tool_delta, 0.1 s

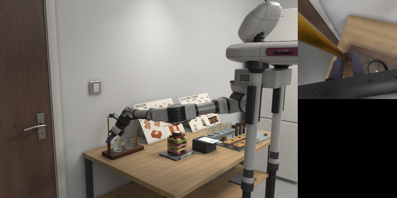R -249 532 1608, -59 79 16, 26 0 96, 19. Base. Camera 1419, 0 17 99, 100 1 0

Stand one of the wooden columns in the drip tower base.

R500500500500500500512 B500500500
